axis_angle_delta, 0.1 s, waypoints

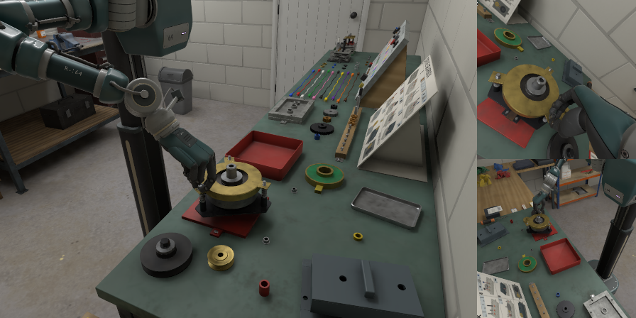R 377 -346 120, -1 0 -100, 100 6 -1, 5, tips 15 37 124, 24 57 125, 7 57 126, -10 41 57, -22 41 52. Base. Camera 713 -848 534, -37 78 -51, 91 42 -2

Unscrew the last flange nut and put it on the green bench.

position: 0.2 0.1 0.0; rotation: 0.00 -0.01 1.00 24.6; gripper: 0.0; thumb: 0.1 1.2 -0.4; index: -0.1 -0.6 -0.2; middle: -0.1 -0.7 -0.3; ring: 0.0 0.1 -0.1; little: 0.0 0.0 0.0
base: 0.0 0.0 0.0
